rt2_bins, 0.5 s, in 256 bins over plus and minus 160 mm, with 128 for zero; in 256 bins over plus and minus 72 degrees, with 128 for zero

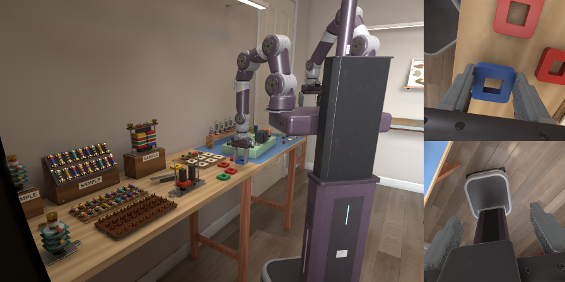R 336 -102 303, 0 0 -100, 0 -100 0, 94. L 253 301 46, 0 1 -100, 66 75 0, 51. Base. Camera -1019 647 498, 96 -15 -26, -15 -99 0

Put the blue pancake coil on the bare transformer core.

0 128 128 128 128 128 128 0 88 184 179 128 128 126 143 128 128 128
